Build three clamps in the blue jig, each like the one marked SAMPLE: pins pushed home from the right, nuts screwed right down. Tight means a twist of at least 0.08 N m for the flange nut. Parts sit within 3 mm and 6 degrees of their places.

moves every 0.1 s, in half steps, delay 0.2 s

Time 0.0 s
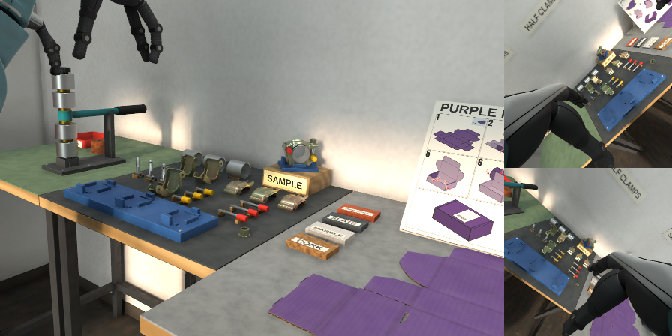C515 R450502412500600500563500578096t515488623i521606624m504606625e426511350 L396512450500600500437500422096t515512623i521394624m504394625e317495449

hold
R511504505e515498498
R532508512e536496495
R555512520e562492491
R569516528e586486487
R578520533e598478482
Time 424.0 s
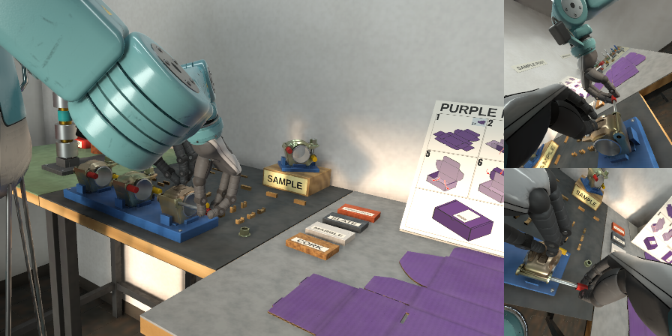C515 R484567425476596487579527555003t514539624i521561626m505553624e476512343 L469559445542590488413544524001t515460623i524443626m506444625e377506505

Rt501499500i500497499m500498501 Lt500511503
Rt501502499i499493498m500502501
Rt502507498i499490497m500501501 Lt500512502
Rt502512497i499489497
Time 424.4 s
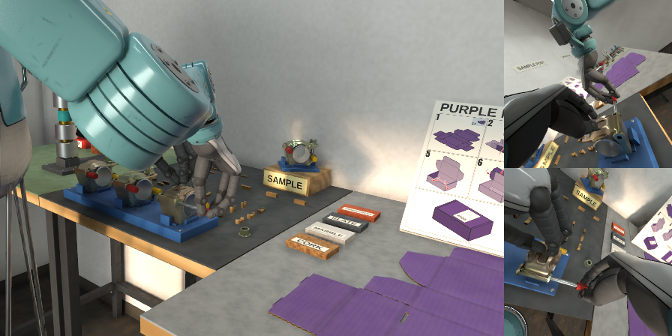C515 R484567425476596487579527555003t514539624i522562626m504552624e476512343 L469559445542590488414544524001t515460624i524443626m506444625e377506505

R496500501i499490497m500499499 Lt499513502
R492502500t503510496m500498499
R487502501 Lt499513503
R486502505 Lt499513503
R485500509
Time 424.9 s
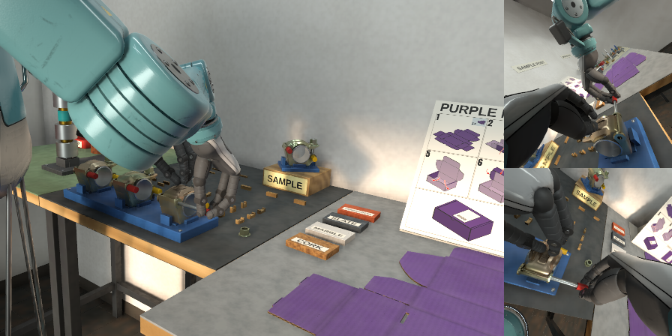C515 R484567424476596487579527555002t513541624i521562626m504553624e476513343 L469559445543590488414544524002t515461624i524443626m506444625e377506505

R482500512 Lt499513503
R482498514
R481498516
R482498514
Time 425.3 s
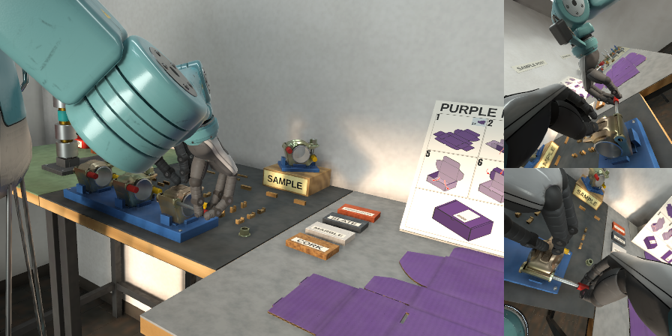C515 R482567424476596487579527555002t512541623i521562626m503553624e476513344 L469559445543590488414544524004t515463624i524443626m506444625e377506505

hold
hold
hold
R477494517t505508498 L502516501t500511502
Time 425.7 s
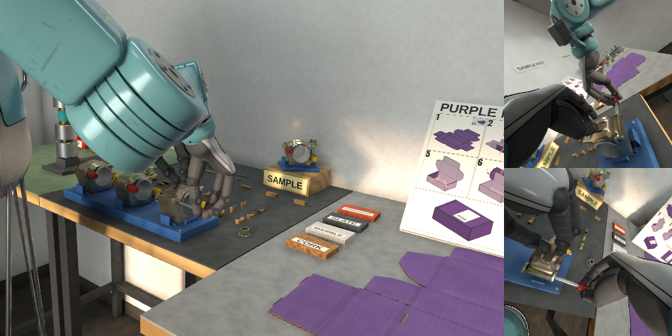C515 R482567425476596486579527554002t512541623i521562626m503554625e475513344 L469558445542590488414544524004t515463625i524443626m506444625e377506505

R467490523 L507516498
R462490527
R464494528 Lt501510502
R462498527
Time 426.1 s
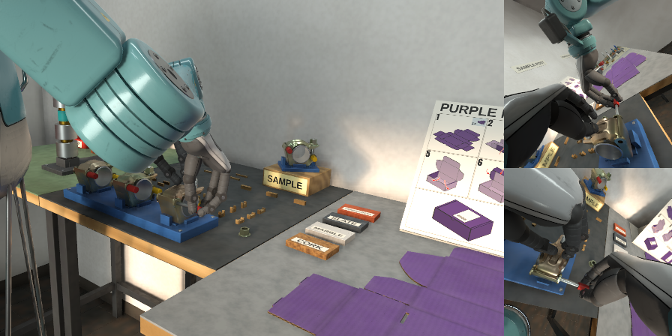C515 R479566426476596486579527554002t513541624i521562626m503554625e475513346 L470558445542590489413544524005t514464625i524443626m506444625e377506505

R461498529
R461498529 L501516502t501510502
R461496529
R462496527 Lt501509502
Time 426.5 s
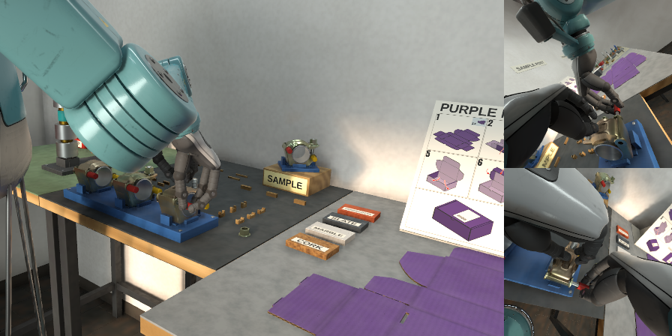C515 R474566430477596486580527554002t513542624i521563627m503554625e473514349 L470558445542590489413544524005t515464625i524443626m506444625e378506505

R460496529t503508497
R462498527
R472498520 Lt501508502
R482500514 L497518505
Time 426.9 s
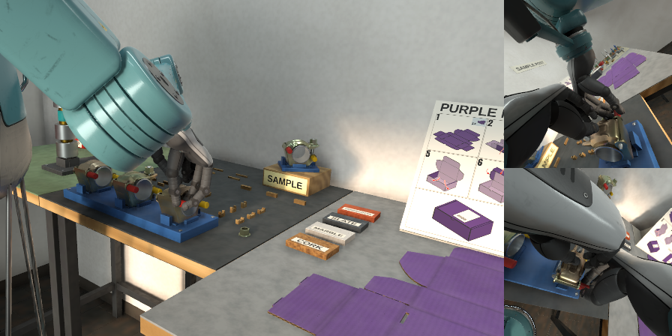C515 R471566432477596486580527553002t513542623i521564627m503556625e471515352 L470558444542590489413544525005t515464625i524443626m506444625e378506505

R492502506 L494516507
R499504502e507496489 L494516507t501509502
R502504499 L494514507
R502502499 Lt499512502
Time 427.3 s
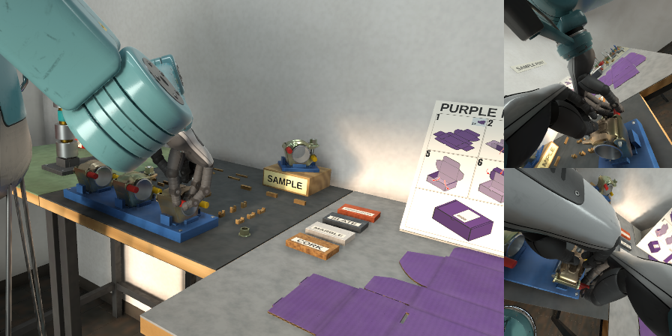C515 R472566432476596487579527555002t514542623i522563627m503555625e472515352 L470559445542590488413544524002t516461624i524443626m506444625e377506505

Rt502509497m501498499 Lt498513502
Lt497513502
Lt497513503
Lt496513503
Rt500505499i499494499m500499500 Lt496513503
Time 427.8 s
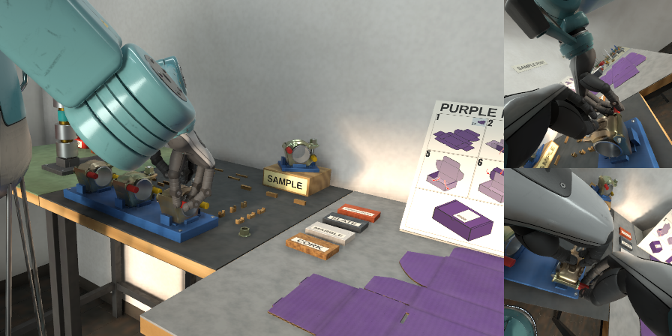C515 R472566431476596487579527555002t515542624i522563627m504554625e472515350 L469559445543590488414544524002t517461623i524443626m506444625e377506505

Rt499500500i500499500m499500500
Rt500499500i500501500m500501500 Lt496513503
Rt500498500i500501500m500502500
Rt500497499i500501499m501502499 Lt495513502
Rt500497500i500502499m500503500
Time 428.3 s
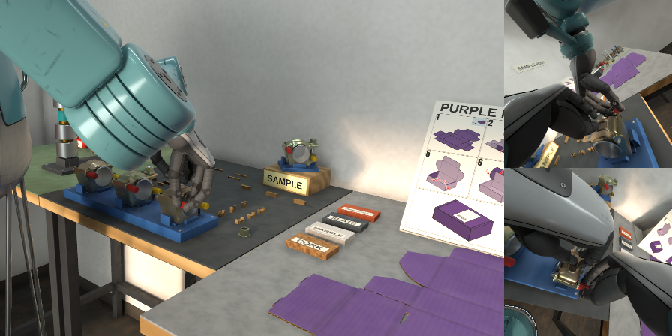C515 R472566431476596487579527555004t514541624i522564627m503555625e473515350 L469559445543590488414544524002t517461624i524443626m506444625e377506505

Rt501493501i499503499m501507500
Rt501493501i499501499m501507500
Ri499499499m501507500 Lt496513503
Rt500497500i500496499
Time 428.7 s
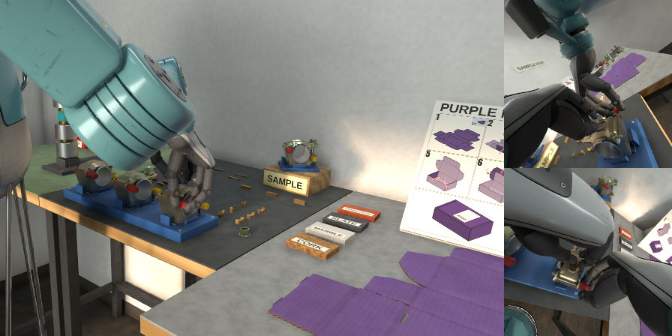C515 R472566431476596487579527555011t514537624i522568626m503559625e473515350 L469559445543590488414544524003t516462624i524443626m506444625e377506505

R510494494 L498502506
R525480484t500499500i500496500 L496486507
R537460468501500498500i500496500m500499500 L497474505
R541438455501500496500m500497500 L497470503
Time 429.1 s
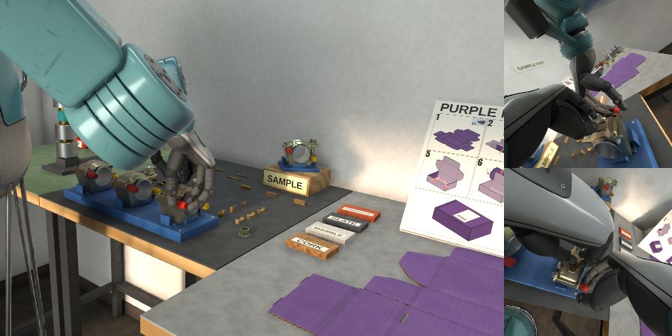C515 R472566431476596487579527555019t515532624i521567626m504565625e473514350 L469559445543590488414544524003t515462624i524443626m506444625e377506505

R541438436504500493500 L498476499t502493499
R540460415507500487500 L498488499t503490498
R540478401508500484500e513480386 L500496500t503490498
R541484397509500482500e504472379
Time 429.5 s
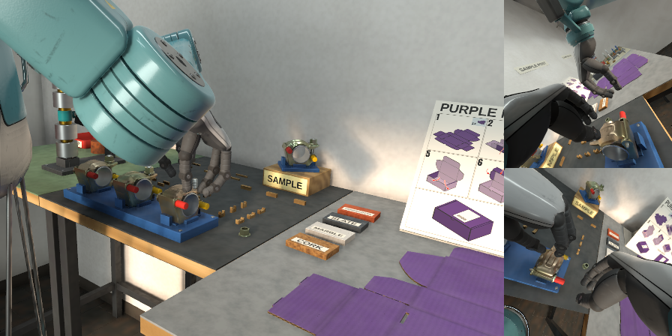C515 R481555422479597489579524556017t515531624i521562625m504564625e478511340 L469553446542590489413544524014t512473626i524443626m506444625e377503507

R539484398509500482500
R538486400508500484500
R533488413506500485500
R525490434505500489500
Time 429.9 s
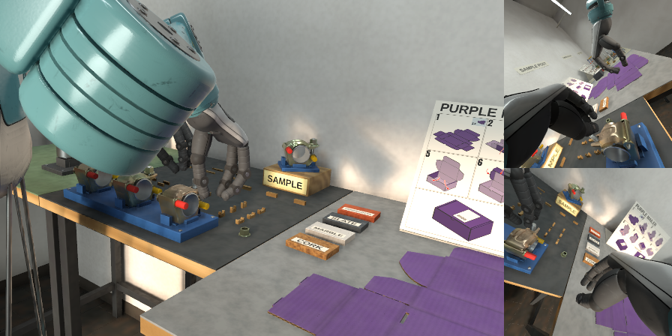C515 R489551403490599495581511557016t515531624i521562625m504563625e479505315 L469553446542590489413544524005t515464625i524443626m506444625e377503507

R514494460504500493500
hold
R502500499
hold
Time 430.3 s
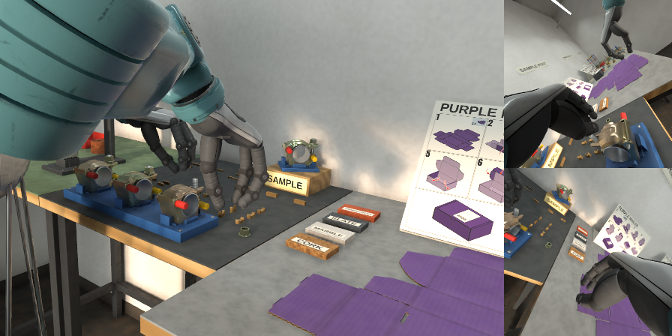C515 R496548386500600500582500557016t515531624i521562625m504563625e475499298 L469553446542590489413544524004t515463624i524443626m506444625e377503507

hold
hold
Lt500505501i500493501m500503497
Lt500519503i500477503m499512485
Lt500534502i496464502m499516466
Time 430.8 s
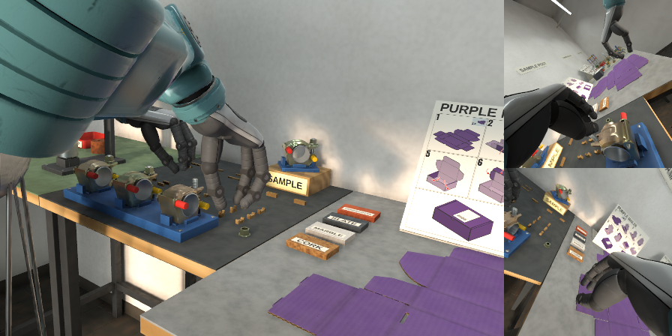C515 R496548386500600501582499557016t515531624i521562625m504563625e475499298 L468553446542590489413544524005t515463624i524443626m506444625e377503507

Lt500539498i493462497m499509458
Lt501530497m500501468
Lt501519496i495486496m501497482
hold
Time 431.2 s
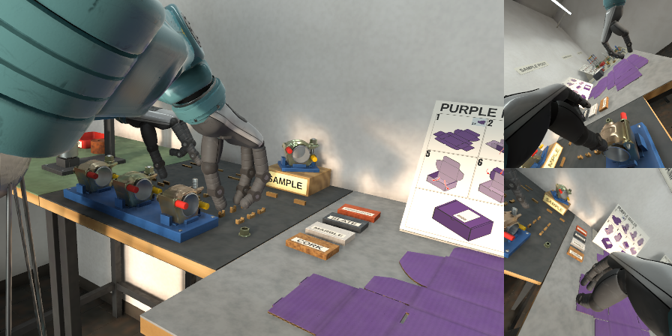C515 R496548386500600501582499557016t515531624i521562625m504563625e475499298 L469553446542590489413544524051t515498626i519406627m505459586e377503507

Lt500504499m501499497
Li499497499
hold
L502500501500498500500t500498501i500502501
L513498497498486506500t500493501i500508501e520506495
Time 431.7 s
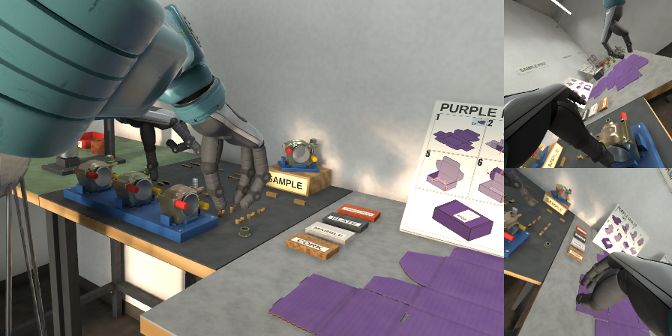C515 R496548386500600501582499557016t515531624i521562625m504563625e475499298 L469553446542590489413544524071t516512623i516395624m506457574e377503507

L529496493495472511500t500489501i500511501e542518482
L551500488494454517500t500487501i500512501
L565504488492440523500t500490500i500513500
L570506485491432527500i500513500
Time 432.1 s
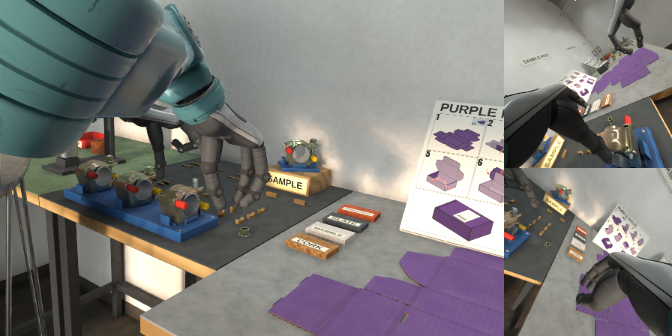C515 R496548386500600500582499557016t515531624i521562625m504563625e475499298 L471553445539591491410540515062t516507624i515403625m506456574e381504506

L572506484491430529500t500497498i500511500e608540402
L574508484491428529500t500492500i500512500e611524392
L576508487493428527500t500487500i500512500e608510385
L571520487493432527500t500488500i500512500e599496381
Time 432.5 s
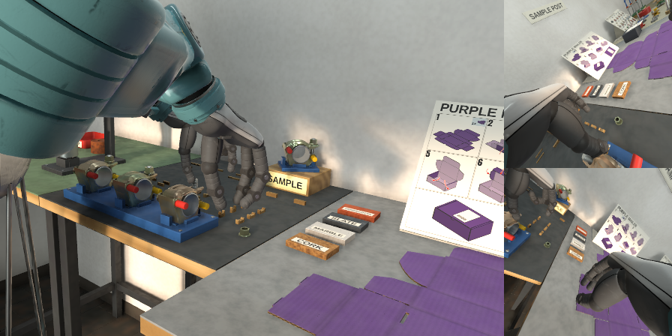C515 R496548386500600500582499557016t515531624i521562625m504563625e475499298 L487554443521598500409520463043t516496624i515419625m506456574e400515489

L565534488492436525500t500490500i500505500e586482384
L544556491494456517500t500491500i500504500
L520576495498480508500t500491500e523494450
L504572501t500499499i500505499e508498484
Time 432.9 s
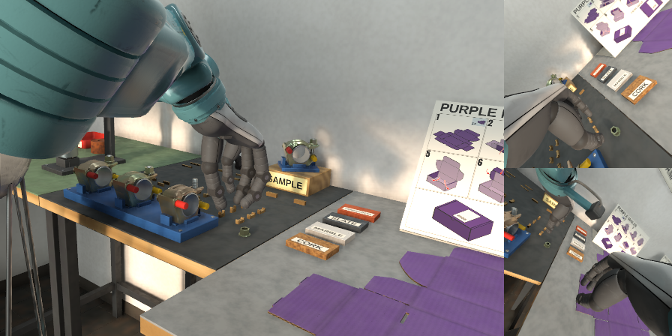C515 R496548386500600500582499557016t515531624i521562625m504563625e475499298 L499559440503600500432503427024t516483624i516431626m506456574e421514465

L501552502t499500500i499501500e507496498
L502528501t499500500e504496501
L500510500t500495500i500503500m500500499
Lt500499500i500499500m500500501
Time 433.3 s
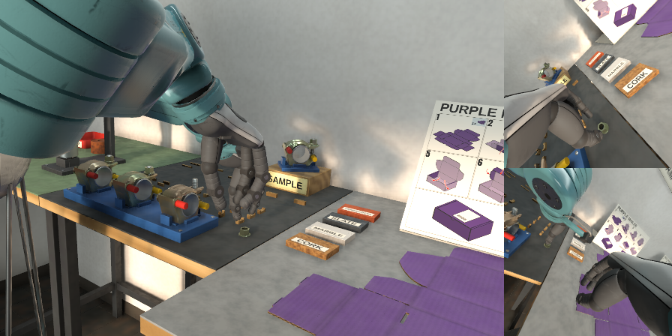C515 R496548386500600500582499557016t515531624i521562625m504563625e475499298 L502573440500600500439500421018t515478624i515434625m506456574e424513459

Lt500498500i500501500m500500501
Lt500498500i500498500
L500508500t500498500
L500524500500502500500e504496499
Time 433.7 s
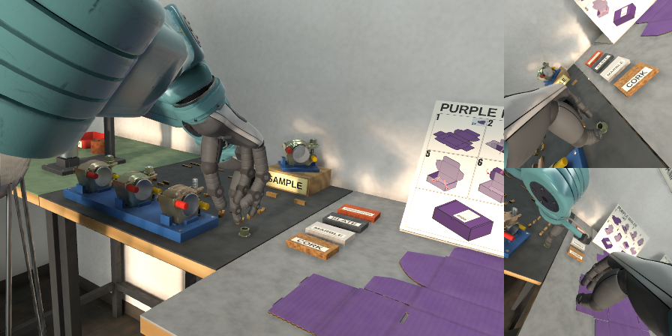C515 R496548386500600501582499557016t515531624i521562625m504563625e475499298 L502573440500600500439500421015t515475624i515434625m506457575e425513459

L499536498m500500499e509492498
L500534500e508494494
L500524500e504498493
L500512500
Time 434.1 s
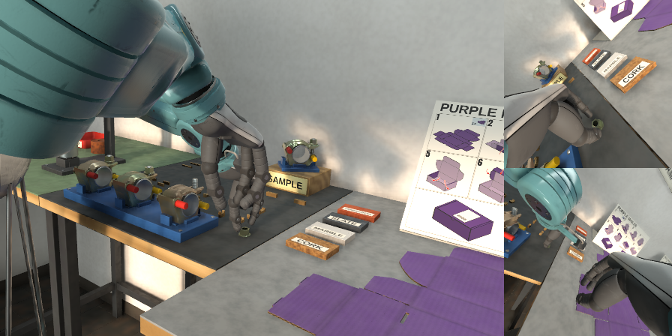C515 R496548386500600500582499557016t515531624i521562625m504563625e475499298 L502578440500600500438500422014t515474624i515433625m506456575e425512458

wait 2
Lt500498500i500502500
Lt500495500i500505500
hold
Lt500496500i500505500
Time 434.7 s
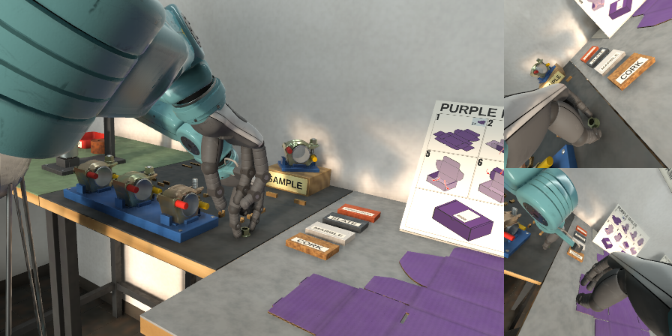C515 R496548386500600501582499557016t515531624i521562625m504563625e475499298 L502581440500600500438500422014t515474624i515433625m506456574e426512457

Lt499496500i500505500
Lt499496500i500505500
Lt500499499i500502499
Lt501493498i501507497m500500499
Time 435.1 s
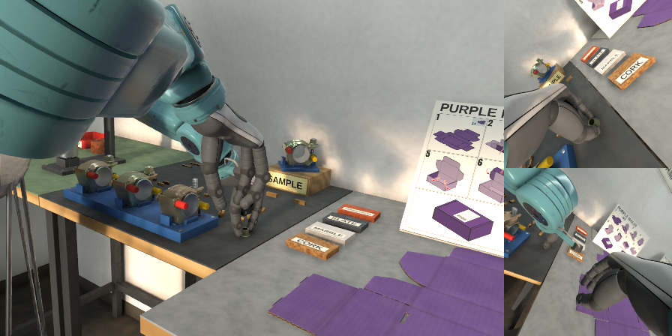C515 R496548386500600501582499557016t515531624i521562625m504563625e475499298 L502581440500600500438500422006t515469624i515438626m506456574e426512457

Lt502487496i502513495m500500497
Lt502484495i503515495
L500496500m500500497
L500476500i502514495m500500497e508486517
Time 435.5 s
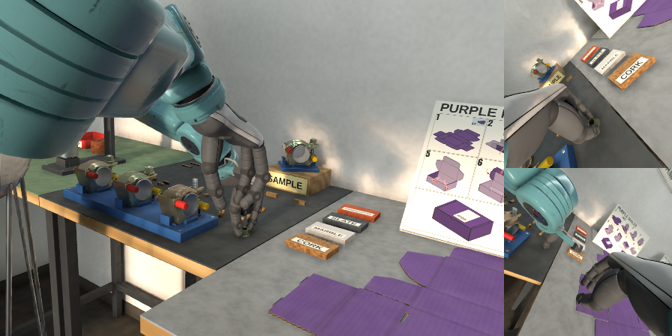C515 R496548386500600501582499557016t515531624i521562625m504563625e475499298 L502581440500600500438500422005t515468624i516440625m506456574e426512457

L500452500m500500497e513478530
L501426502m500500497e513474536
L498408501e509476537
L481406510502500501500m500500497e501480546
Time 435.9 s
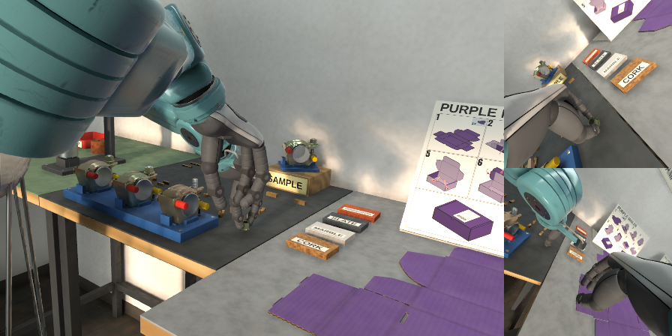C515 R496548386500600501582499557016t515531624i521562625m504563625e475499298 L502576440500600500438500422003t515467624i516441625m506456569e427509461

L460420519502498501500e488488555
L436446531500496500500e469500564
L417470541499494502500m500500497e451510568
L408486544499494502500e444512564
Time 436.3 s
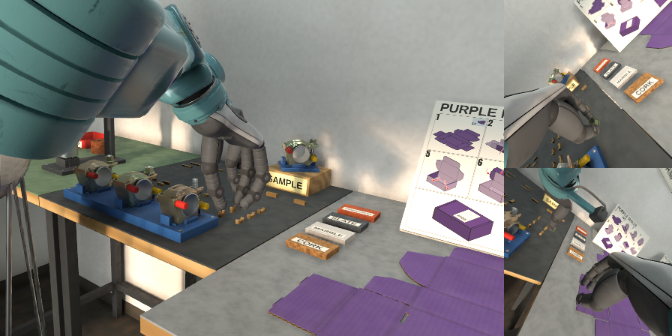C515 R496548386500600501582499557016t515531624i521562625m504563625e475499298 L498558442501600500438501421004t515467624i516441625m506456566e427505471

L415492542499494502500e444510558
L439508530e458510537
L467524514e475510516
L488520505
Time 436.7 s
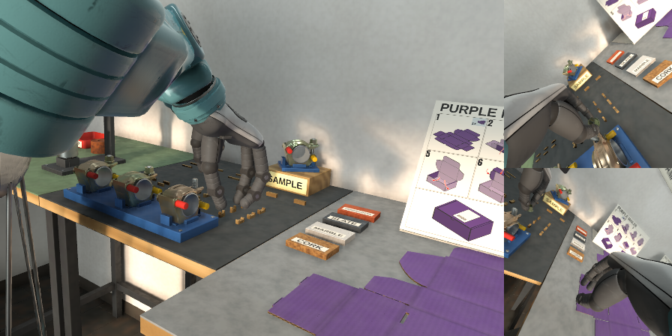C515 R496548386500600501582499557016t515531624i521562625m504563625e475499298 L480553450501600500441500419004t515467624i516441625m507456563e416507484

hold
L498502499500498500500
hold
hold
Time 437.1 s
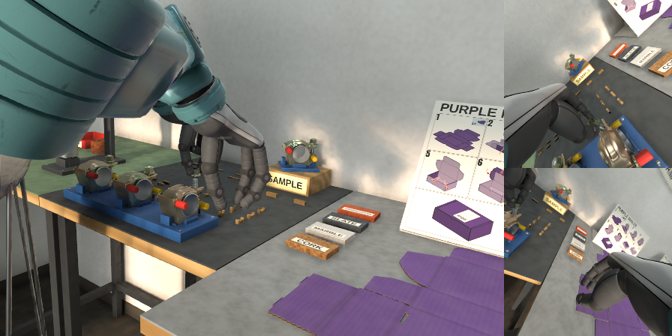C515 R496548386500600501582499557016t515531624i521562625m504563625e475499298 L476556452500600500442500419003t515467624i516441625m507456563e412509487

L502506501
L502512501
L500512500
L500512500
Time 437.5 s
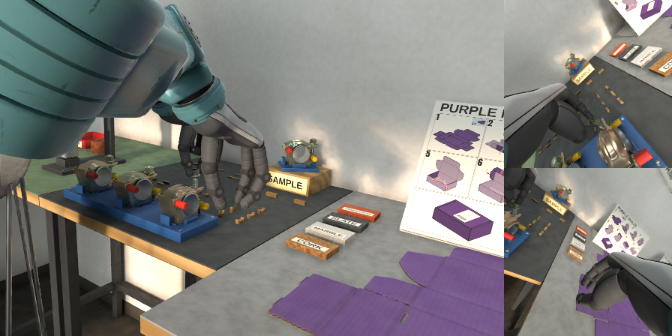C515 R496548386500600501582499557016t515531624i521562625m504563625e475499298 L476556452500600500442500418003t515467624i516441625m507456563e412509486

L502512501
L500510500502504501500
L500506500502516501500
L500502500500532500500
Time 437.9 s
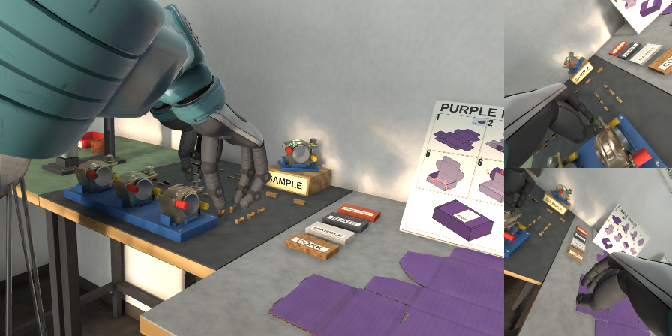C515 R496548386500600501582499557016t515531624i521562625m504563625e475499298 L476559452500600500442500418003t515467624i516441625m507456563e412510486

L500502500498552499500
L500502500499570502500e471466557
L500502500499592502500
L500502500499606502500
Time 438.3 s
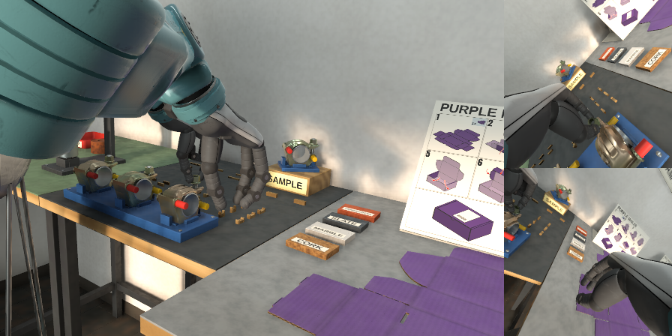C515 R496548386500600501582499557016t515531624i521562625m504563625e475499298 L476560452500600500426500433003t516467624i516441625m507456563e409508491

L498502499498612499500e471432563
L498502499498612501500
L498502501498598501500
L500502500498580499500e525434517
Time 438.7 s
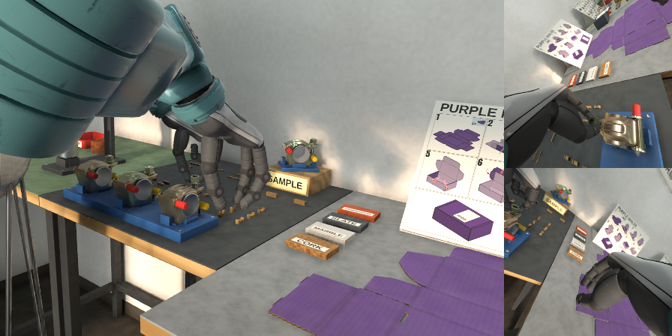C515 R496548386500600501582499557016t515531624i521562625m504563625e475499298 L476560452500600501400500500003t516467624i516441625m507456563e402496504

L500502500498570499500
L499500502499564502500
L501500504500560500500
L502502501500556500500
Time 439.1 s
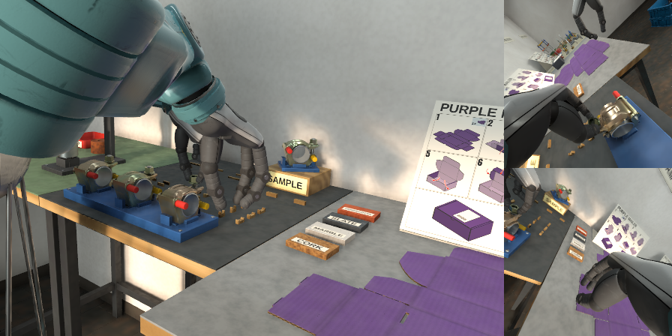C515 R496548386500600501582499557016t515531624i521562625m504563625e475499298 L475560452500600500419500559003t516467624i516441625m507456563e406482509

L501500498500556500500e506536485
L499502498501570502500e509558473
L498502499499592502500
L500500500498608499500
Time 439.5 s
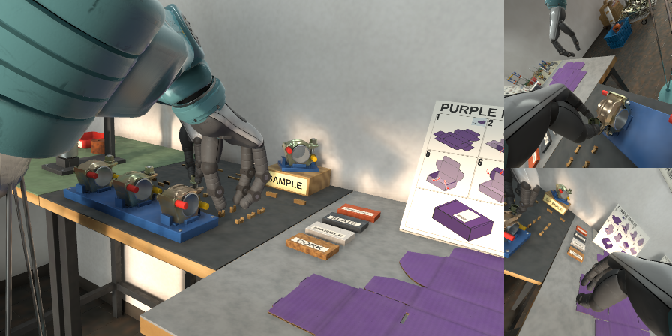C515 R496548386500600501582499557016t515531624i521562625m504563625e475499298 L476560452500600501450499587003t516467624i516441625m507456563e411480506

L500500500500614500500
L498502499500614500500
L500502500502616501500
L500500500502616501500e573486401
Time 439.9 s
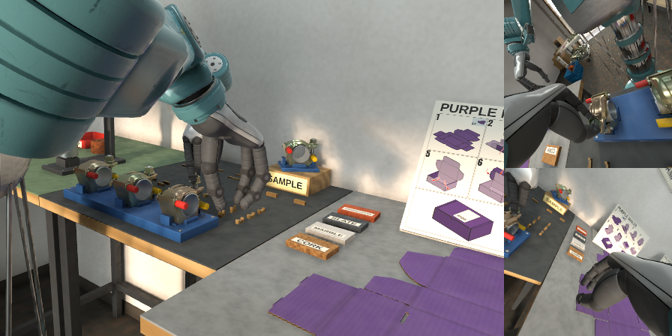C515 R496548386500600500582499557016t515531624i521562625m504563625e475499298 L476560452500600500520500598003t516467624i516441625m507456563e421488495

L500500500502616499500
L501500502502608499500e545482421
L501500502504592499500
L501500504504574499500
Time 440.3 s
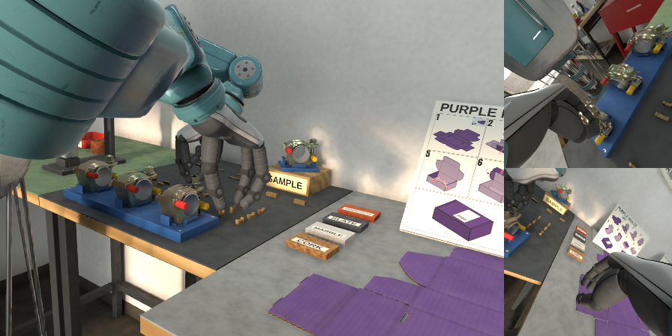C515 R496548386500600500582499557016t515531624i521562625m504563625e475499298 L475560452500600499586501551003t516467624i516441625m507456563e436486476

L501500502502556501500
L501500502502534501500
L500500500502514501500
L500500500501504498500
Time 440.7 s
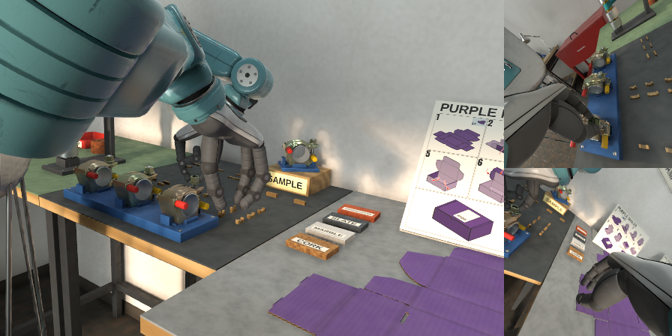C515 R496548386500600500582499557016t515531624i521562625m504563625e475499298 L475560452500600500600500497003t516467624i516441625m507456563e440484467

hold
L500500500500500500500
hold
L500500500
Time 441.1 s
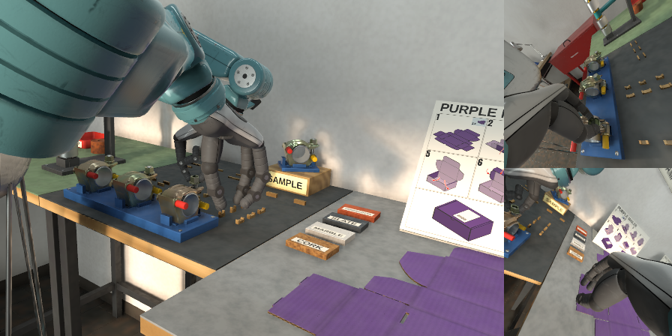C515 R496548386500600501582499557016t515531624i521562625m504563625e475499298 L475560452500600500600500490003t516467624i516441625m507456563e440484467

Lt501489497i502511497m500499500
L502498501500494500500t500496499i500504499
L504496501500486500500t500501500i500499500m500501500
L502494499500476500500t500501500m500501500
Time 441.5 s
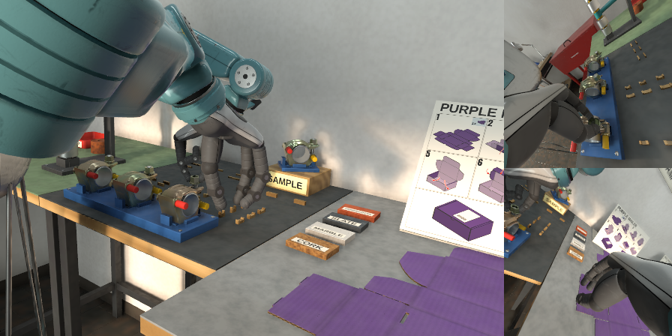C515 R496548386500600501582499557016t515531624i521562625m504563625e475499298 L475560452500600500600500491003t516467624i516441625m507456563e440484467

L500494500500466500500t500502500i500498500
L500496500500448500500t500502500i500498500e492496523
L499498502501430498500t500505500i500495500m500500502
L499498502501410498500t500504500m500500504
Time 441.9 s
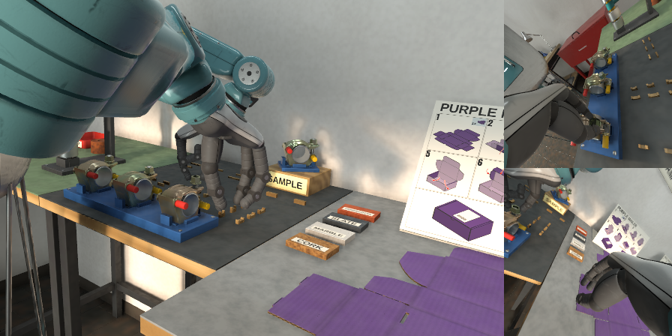C515 R496548386500600501582499557016t515531624i521562625m504563625e475499298 L476559452500600500600500507007t516469624i516438625m507456563e440484468

L500500500498394499500
L499500502498388499500m500500507e443508593
L499500502500386500500
L500500500500386500500m500500505e423500592
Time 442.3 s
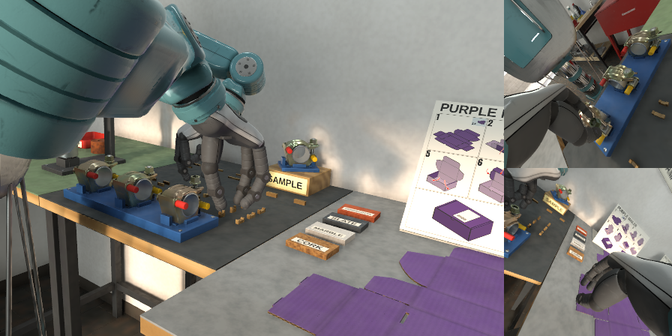C515 R496548386500600501582499557016t515531624i521562625m504563625e475499298 L476559452500600501576499565013t516473624i516434626m507456566e434486480

L498500499498386499500t499500500
L498500501499390498500m499500502e423488573
L500500500499396498500m499500502e440470557
L500500500499410498500
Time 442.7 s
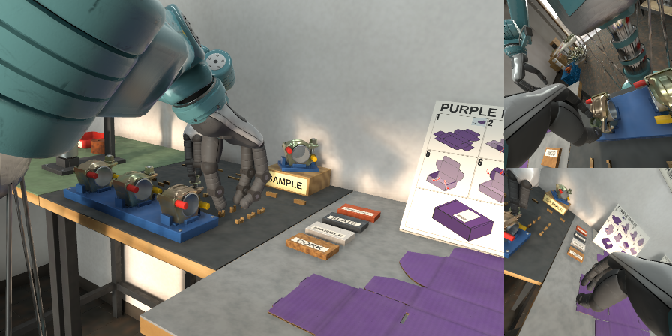C515 R496548386500600501582499557016t515531624i521562625m504563625e475499298 L476559452499600501504499600013t516474624i516433626m507457572e419486499

L499500498498426499500
L497500497498436499500e479488517
L497498495498438499500e470522511
L499500498498432499500e454564503
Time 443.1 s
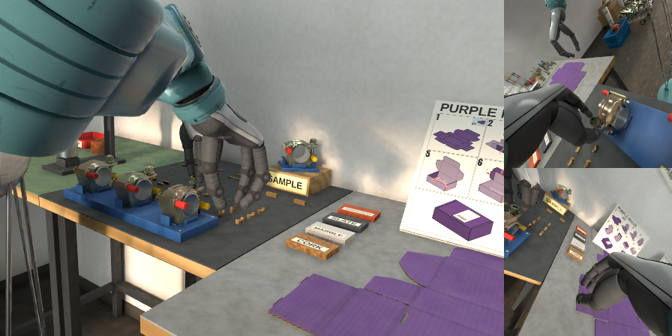C515 R496548386500600501582499557016t515531624i521562625m504563625e475499298 L476559453500600501441499581013t515474624i516433626m506457574e410479507

L502500501500424500500e451586489
L501500504502416499500
L503500503502402499500
L504500501501390498500
